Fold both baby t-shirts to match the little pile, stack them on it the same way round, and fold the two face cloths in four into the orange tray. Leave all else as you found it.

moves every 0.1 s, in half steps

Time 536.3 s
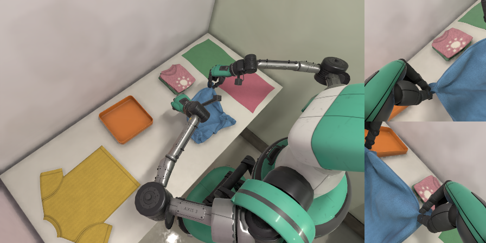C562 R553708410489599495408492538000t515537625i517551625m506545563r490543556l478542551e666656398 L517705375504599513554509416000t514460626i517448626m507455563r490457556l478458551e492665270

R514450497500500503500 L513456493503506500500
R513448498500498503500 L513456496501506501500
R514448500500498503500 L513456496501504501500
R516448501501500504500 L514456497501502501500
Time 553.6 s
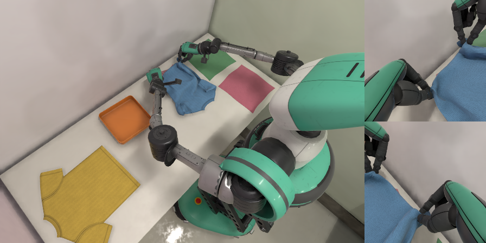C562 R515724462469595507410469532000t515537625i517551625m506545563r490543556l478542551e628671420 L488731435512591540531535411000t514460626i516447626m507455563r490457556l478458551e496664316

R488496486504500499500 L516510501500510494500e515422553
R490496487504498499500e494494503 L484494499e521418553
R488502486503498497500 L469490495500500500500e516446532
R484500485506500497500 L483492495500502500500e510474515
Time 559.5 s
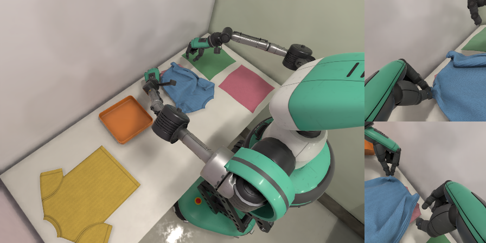C562 R529712455480598494405482526011t515529624i515564626m506544574r490540566l479539559e640663422 L488731435521589540525534409000t514459626i516447626m507455563r490457556l478458551e501650327

R538498489496498496500
R535498489496498496500
R528498491497498497500
R523498494497498497500
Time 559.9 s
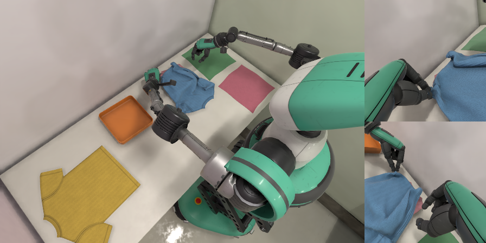C562 R537712454482598492404485525011t515529624i515564626m506544574r490540566l479539559e646662421 L488731435521589540525534409000t514459626i516447626m507455563r490457556l478458551e501650327

R514500494
hold
R501500499
hold
hold
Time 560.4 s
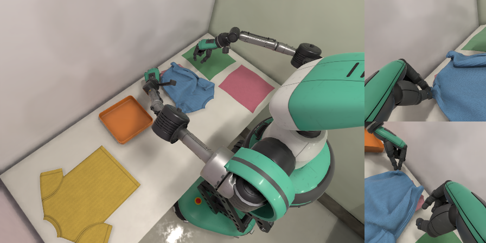C562 R538712453483598491404486525011t515529624i515564626m506544574r490540566l479539559e648661421 L488731435521589540525534409000t514459626i516447626m507455563r490457556l478458551e501650327

L500498500
L503492500500496503500
L507488501497494506500
L511484503496492507500
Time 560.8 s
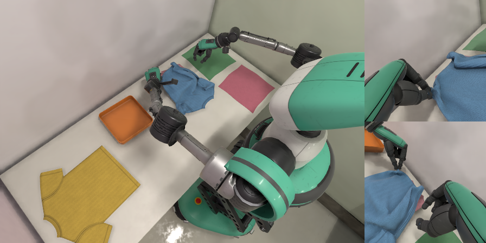C562 R538712453483598491404486525011t515529624i515564626m506544574r490540566l479539559e648661421 L488729435517590539526534410000t514459626i516447626m507455563r490457556l478458551e499649325

L523482508497494509500e474544461
Re500494503 L521480510496492510500e479572452
L510478507496488513500e492574462
L506480508497486514500i506528483e507556479
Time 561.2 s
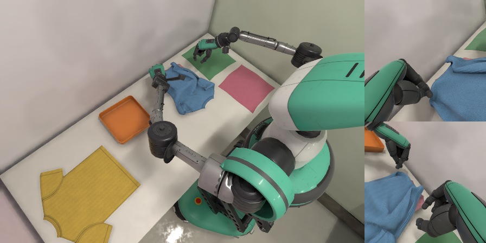C562 R538712453483598491404486525011t515529624i515564626m506544574r490540566l479539559e648660421 L491725436507593537530533411000t508448622i519462620m506454562r490457556l478458551e496660317

L510486513499484513500t510475488i504518489e517542497
L517492517497484514500t510476488
L522496518496482516500t509486493i502510495
L526496519496482516500t507509503i498489505m500502505r500501503l501501503
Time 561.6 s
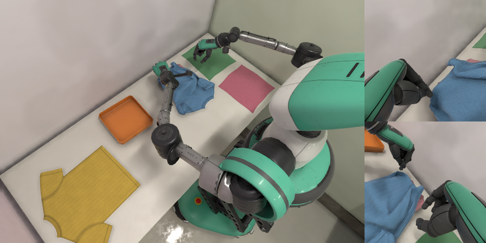C562 R538712453483598491404486525011t515529624i515564626m506544574r490540566l479539559e648660421 L493724439494594534537534414000t508448621i519460621m506454562r490457556l478458551e500667318

L527498518496482516500t507509503m500503508r500502506l501502505
L524498518496484516500m500502509r500502507l501502506
L522500518497486514500t507505502m500501507r500501506l500501505
L520500517497488511500r500501504
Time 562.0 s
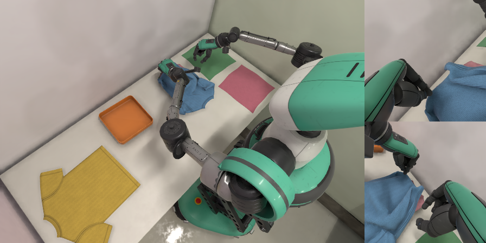C562 R538712453483598491404486525011t515529624i515564626m506544574r490540566l479539559e648660421 L497724443481593530543536417000t507452622i518457623m506456572r490459564l479461558e507669324

L519504515497492509500i500492502m500500503l500500502
L517508514497494509500t506505503r500500502
L516512515499494507500r500500501
L516516515499494507500t505505502m500500501
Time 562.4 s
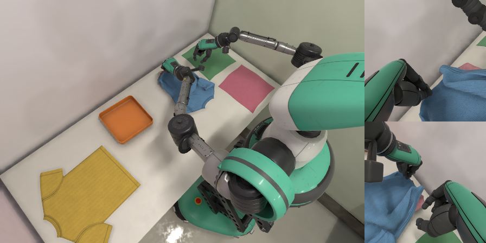C562 R538712453483598491404486525011t515529624i515564626m506544574r490540566l479539559e648660421 L500726446475593528545536419000t508453623i519457623m506456574r490460566l478461559e513669330

L514518514499494507500i500492502
L513516510499494507500
L511514508i501492503
L509512506499496504500
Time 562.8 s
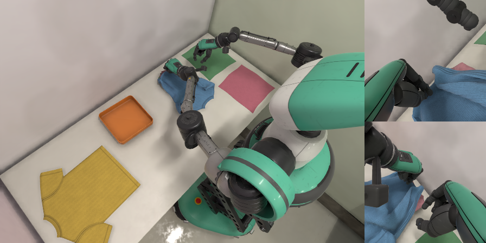C562 R538712453483598491404486525011t515529624i515564626m506544574r490540566l479539559e648660421 L502729448470592526547537420000t508453622i519456623m506456574r490460566l478461559e521670334

L504508504t504505502
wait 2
Li500494502
Lt503504501i501494502
hold
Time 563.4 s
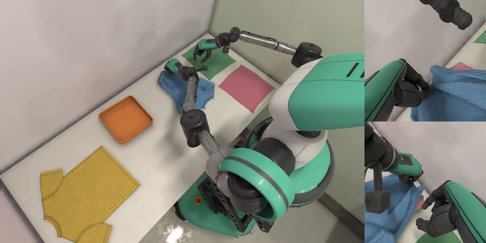C562 R538712453483598491404486525011t515529624i515564626m506544574r490540566l479539559e648660421 L503730449469592525547537420000t509454623i520453624m506456574r490460566l478461559e524670335

hold
Lt504490498i502510496m500500499r500500499l500500499
Lt504477492i503523489m500500497r500500497l501500497
L500494497500500497500t504482493i500519490r500500498l501500498
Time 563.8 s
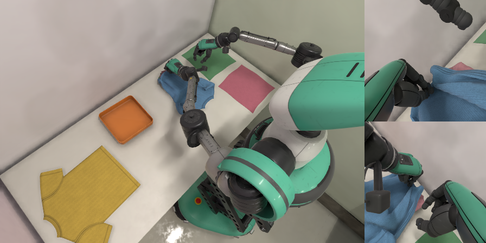C562 R538712453483598491404486525011t515529624i515564626m506544574r490540566l479539559e648660421 L503730449469592525547537420000t510451622i522457623m506456573r490460565l478461558e524670335

L498486493500502494500t504502500i499502498m500500499l501500500
L496476490500506492500t504520503i498475505m500500501r500500502l500500502
L493470485498508490500t503526503i498470505m500500502
L491466480498508487500i499475504m500500502r500500502l500500502e443488473
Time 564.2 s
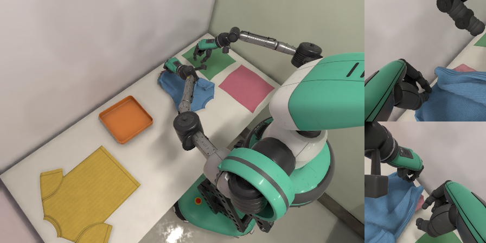C562 R538712453483598491404486525011t515529624i515564626m506544574r490540566l479539559e648660421 L502726447475593526546535418000t510463624i519442625m506456573r490460565l479461559e517669332

L488468475498508484500t503514500i498487500
L487472471497510486500t503505500
L487478468496510487500i498497500
L485480466497508489500
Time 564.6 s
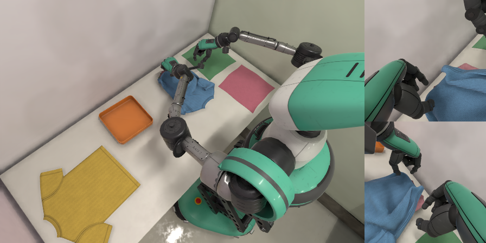C562 R538712453483598491404486525011t515529624i515564626m506544574r490540566l479539559e648660421 L501720441485595526544530415018t513477624i517430626m506456574r490460566l479461560e506667325

L482482466498508490500t501500500i499500500
L480484464497508492500
L478486462496508490500t501500500
L478486459496508490500
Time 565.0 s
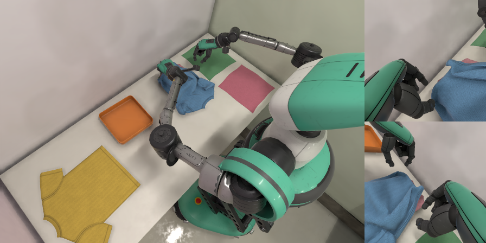C562 R538712453483598491404486525011t515529624i515564626m506544574r490540566l479539559e648660421 L497717434492597525541526412018t514476624i516430626m506456574r490460566l479461560e498666316

L477488458496508490500e464486460
L475490457498508490500e464484457
L472492454498508490500
L472494454496506490500
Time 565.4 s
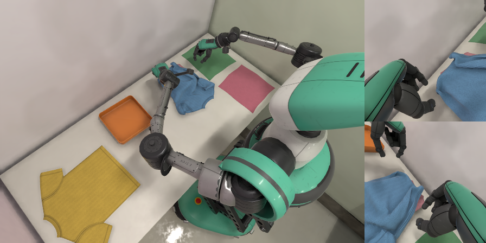C562 R538712453483598491404486525011t515529624i515564626m506544574r490540566l479539559e648660421 L493715425500597524537522410019t515477624i516430626m506456574r490460566l479461560e491664307

L472494457497506492500
L475498462497506492500
L481500468497506494500
L487498479499504496500
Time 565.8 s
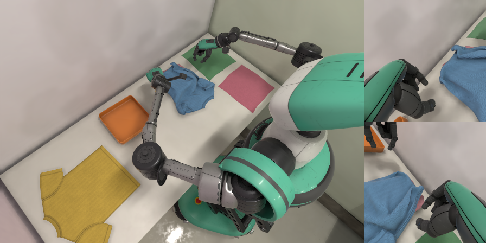C562 R538712453483598491404486525011t515529624i515564626m506544574r490540566l479539559e648660421 L488714417506597522535518408019t515477624i516430626m506456574r490460566l479461560e487662299

hold
hold
hold
L506500508499498499500
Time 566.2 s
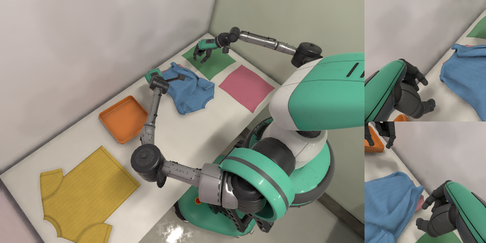C562 R538712453483598491404486525011t515529624i515564626m506544574r490540566l479539559e648660421 L487714415507597521534518408019t515477624i516430626m506456574r490460566l479461560e486662298

L512500520497496500500
L518500531496492499500
L519502538496490499500
L523504542494490497500
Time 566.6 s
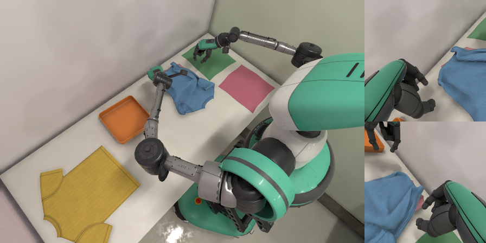C562 R538712453483598491404486525011t515529624i515564626m506544574r490540566l479539559e648660421 L490715421508598519539515409019t515477624i516430626m506456574r490460566l479461560e489663305

L525506543494490497500
L523508542494488497500
L521512539493488499500
L519514535493488499500e535494547
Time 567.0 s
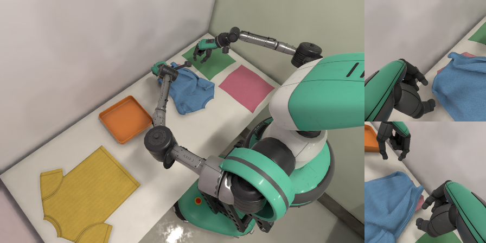C562 R538712453483598491404486525011t515529624i515564626m506544574r490540566l479539559e648660421 L495717430509598515546510412019t515477624i516430626m506456574r490460566l479461560e496663316

L518514531494488497500e533494543
L515514528496488499500
L512516525496488499500
L512518522494488497500
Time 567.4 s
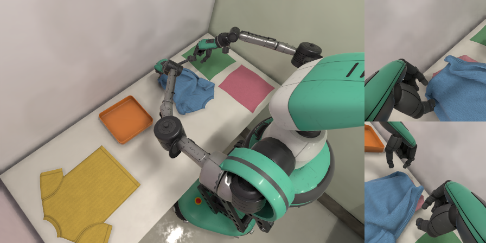C562 R538712453483598491404486525011t515529624i515564626m506544574r490540566l479539559e648660421 L498720436509599512553505416019t515477624i516430626m506456574r490460566l479461560e503662324

L510520518494490497500
L509524514496492499500
L506528511
L504532507
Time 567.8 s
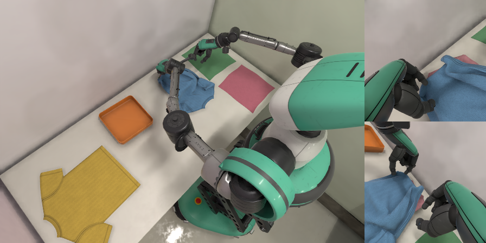C562 R538712453483598491404486525011t515529624i515564626m506544574r490540566l479539559e648660421 L499725439511599509558501419019t515477624i516430626m506456574r490460566l479461560e510663330

L503532506
L501530501
L503522503
L500512500
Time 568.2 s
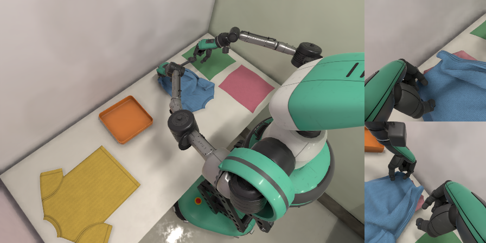C562 R538712453483598491404486525011t515529624i515564626m506544574r490540566l479539559e648660421 L500731439511599509558501419019t515477624i516430626m506456574r490460566l479461560e513665332

hold
hold
L500500500
L500502500
L501504501
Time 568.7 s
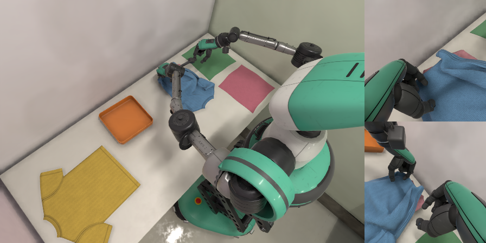C562 R538712453483598491404486525011t515529624i515564626m506544574r490540566l479539559e648660421 L500732440510599509558502419019t515477624i516430626m506456574r490460566l479461560e514665332

L500506500
L501506499
L501506499
L500506500i499501500
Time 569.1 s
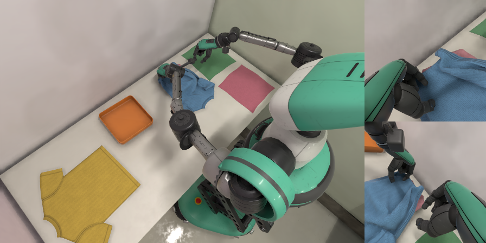C562 R538712453483598491404486525011t515529624i515564626m506544574r490540566l479539559e648660421 L500733440510599509558502419018t515476624i516430626m506456574r490460566l479461560e515666332

L501506501
hold
hold
Lt502500501
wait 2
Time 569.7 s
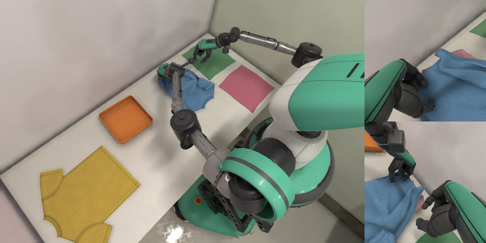C562 R538712453483598491404486525011t515529624i515564626m506544574r490540566l479539559e648660421 L500733440510599509558502419018t514476625i515430626m506456574r490460566l479461560e515666333

hold
L500508500
hold
Lt503500500
Lt502496500i500503500
Lt501494500i500506500
L500506500
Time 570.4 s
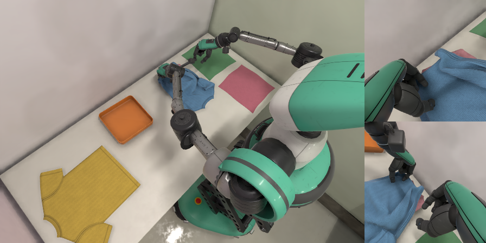C562 R539712453483598491404486525011t515529624i515564626m506544574r490540566l479539559e648660421 L500733440511599509558501418015t514475625i515433626m506456574r490460566l479461560e515666333

L500506500t501493500i500506500
Lt501499500i501506500
Lt501499499i501506500
Li501506500
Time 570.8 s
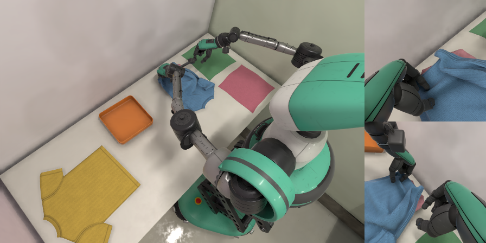C562 R539712453483598491404486525011t515529624i515564626m506544574r490540566l479539559e648660421 L500733440511599509558501419011t514474625i516440626m506456574r490460566l479461560e515666333

Li501506500
Li501507500
Li501507499
Li501508498
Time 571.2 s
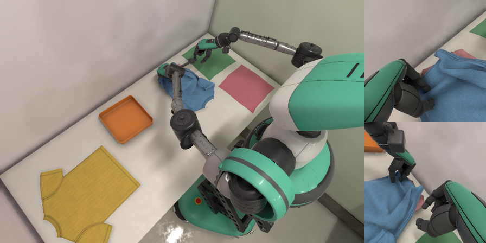C562 R538712453483598491404486525011t515529624i515564626m506544574r490540566l479539559e648660421 L500733440510599509558502419008t515474624i517447626m506456574r490460566l479461560e515666333

Li501508498
Lt501488498i501512496m500500499r500500499l500500499
Lt503477493i504520490m500500497r500500497l500500497
Lt504467488i506528484l501500497
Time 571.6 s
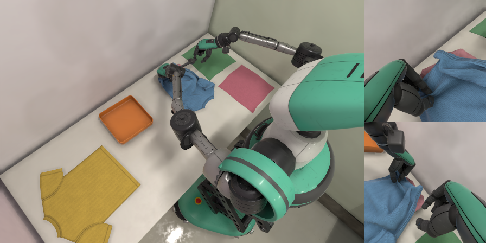C562 R539712453483598491404486525011t515529624i515564626m506544574r490540566l479539559e648660421 L500733440511599509558501419000t515470624i518455624m506456572r490460564l479461558e515666333

Lt504468488i506526484m500500497r500500497
L500506500m500500497r500500497l501499497
Lt504468487i506527483m500500497
Lt504468487m500500497r500500497
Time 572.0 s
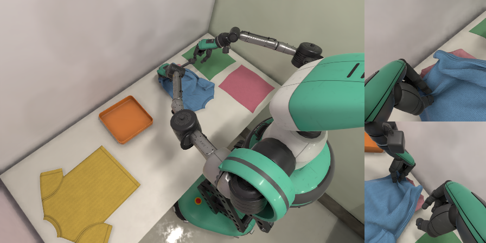C562 R539712453483598491404486525011t515529624i515564626m506544574r490540566l479539559e648660421 L500733440511599509558501419000t515468624i518454624m506456569r490460561l479460555e515666333

L497506500m500500497r500499497l500500498
Lm500500497l500500498
Lm500500497r500499497l500500498
Lm500500497l500499498
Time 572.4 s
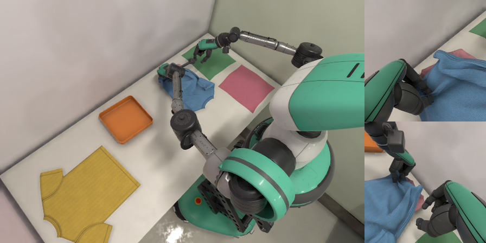C562 R539712453483598491404486525011t515529624i515564626m506544574r490540566l479539559e648660421 L500733440511599509558501419000t515468624i518454624m506456565r490459558l479460553e515666333

Lr500499498
Lm500499498
Lr500499499l500499499
Lr499499499
hold
hold
Lr500499500
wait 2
L499498501
